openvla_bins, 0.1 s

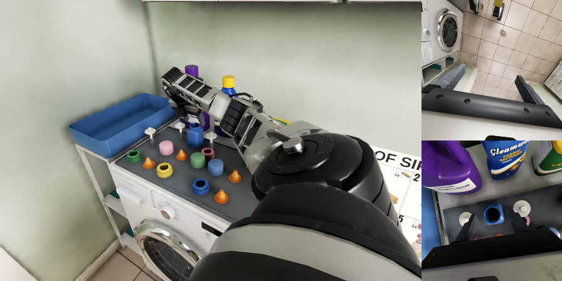R -64 -79 800, 23 51 83, 86 29 -42, 65. L -365 86 -14, 0 82 57, -45 50 -74, 110. Base. Head -63 34. Camera 514, 0 -83 -56

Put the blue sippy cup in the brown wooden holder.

129 136 134 128 127 129 151 128 128 128 128 128 128 255 128 128 128 128 128
